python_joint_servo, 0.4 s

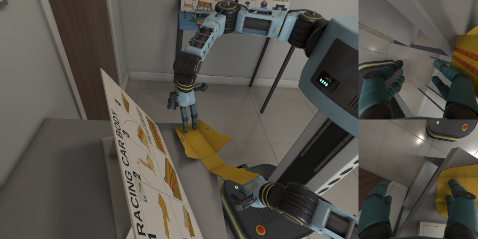R joints 87 49 -99 96 86 -80 -51, 496 -227 815, 0 -2 -100, -16 99 -2, 112, tips 18 -66 131, 19 67 131, -19 67 131, -19 -66 131. L joints 41 54 -67 114 -99 47 -35, 410 59 765, 10 -67 -74, 12 -73 67, 58, tips 19 37 131, 19 -37 131, -19 -37 131, -19 37 131. Torso joints 619. Base. Camera 728 294 1361, -28 -65 -71, -94 32 8
right.servo_j([1.522, 0.853, -1.721, 1.676, 1.500, -1.400, -0.897])
right.gripper.move(0.112)
right.move_thumb(0.018, -0.066, 0.131)
right.move_index(0.019, 0.067, 0.131)
right.move_middle(-0.019, 0.067, 0.131)
right.move_ring(-0.019, -0.066, 0.131)
left.servo_j([0.713, 0.940, -1.175, 1.985, -1.730, 0.818, -0.616])
left.gripper.move(0.058)
left.move_thumb(0.019, 0.037, 0.131)
left.move_index(0.019, -0.037, 0.131)
left.move_middle(-0.019, -0.037, 0.131)
left.move_ring(-0.019, 0.037, 0.131)
torso.move(0.619)
base.move(0.000, 0.000, 0.000)

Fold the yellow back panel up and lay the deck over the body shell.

right.servo_j([1.520, 0.845, -1.727, 1.673, 1.492, -1.401, -0.890])
right.move_index(0.019, 0.066, 0.132)
right.move_middle(-0.019, 0.065, 0.131)
left.servo_j([0.753, 0.859, -1.181, 1.978, -1.789, 0.859, -0.523])
left.gripper.move(0.059)
left.move_thumb(0.019, 0.038, 0.131)
